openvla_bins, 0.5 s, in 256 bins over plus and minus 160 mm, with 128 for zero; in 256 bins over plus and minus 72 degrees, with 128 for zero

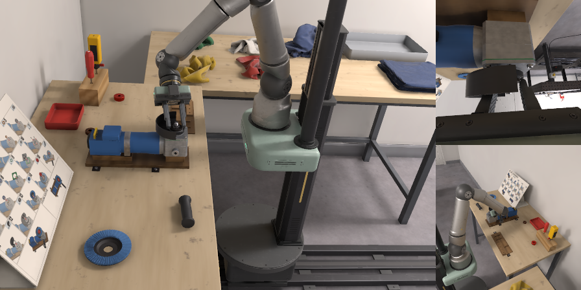R -129 -66 1378, 16 93 -32, 96 -7 26, 36. Camera 847, 8 -83 -55

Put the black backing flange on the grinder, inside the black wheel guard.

128 128 128 128 129 128 116
